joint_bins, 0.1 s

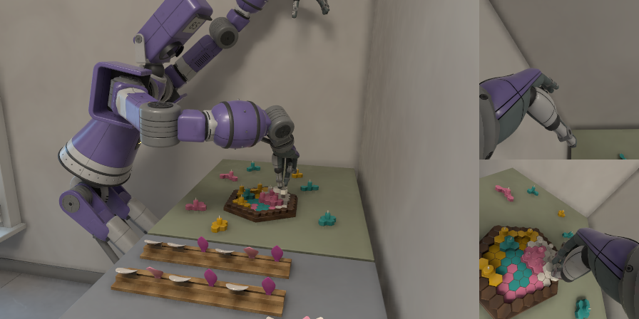R joints 108 60 -80 87 112 -63 -51, 544 -239 892, 0 0 -100, 33 94 0, 8, tips 15 35 125, 24 58 126, 6 59 125, -10 42 59. L joints 156 7 -40 29 42 -98 30, 634 136 1399, 22 -21 -95, -96 -22 -18, 96, tips 15 12 123, 21 -106 124, 4 -106 125, -13 -107 122. Torso joints 370. Base. Camera 508 -1271 1251, -8 96 -27, 100 9 1

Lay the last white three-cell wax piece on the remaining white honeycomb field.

126 127 128 126 128 129 126 0 128 128 128 128 128 128 128 128 128 128 128 128 128 128 128 128 128 128 128 255 128 128 128 128 128 128 128 128 128 128 128 128 128 128 128 128
